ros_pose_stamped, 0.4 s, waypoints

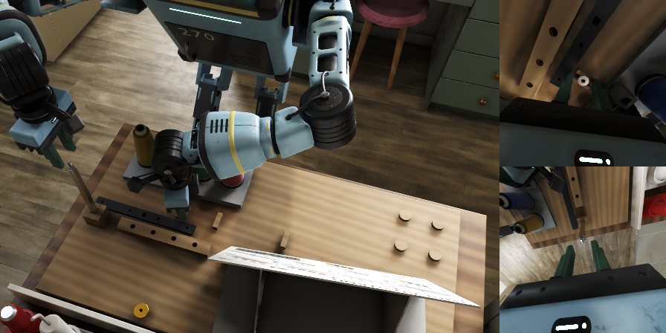R 583 -133 266, 0 1 -100, 100 -1 0, 32. L 508 50 38, 0 -1 -100, -93 -37 0, 35. Base. Camera 985 360 966, -56 -17 -81, -30 95 0
right_pose: {position: {x: 0.5833, y: -0.1325, z: 0.2656}, orientation: {x: -0.711, y: -0.703, z: -0.001, w: 0.005}}
right_gripper: {position: 0.0317}
left_pose: {position: {x: 0.5080, y: 0.0496, z: 0.0375}, orientation: {x: 0.827, y: -0.562, z: 0.002, w: 0.004}}
left_gripper: {position: 0.0347}
base: {forward: 0.0000, left: 0.0000, turn_left: 0.000}

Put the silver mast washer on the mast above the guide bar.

left_pose: {position: {x: 0.5071, y: 0.0496, z: 0.0311}, orientation: {x: 0.827, y: -0.562, z: 0.002, w: 0.004}}
left_gripper: {position: 0.0000}
base: {forward: -0.0001, left: 0.0000, turn_left: 0.000}
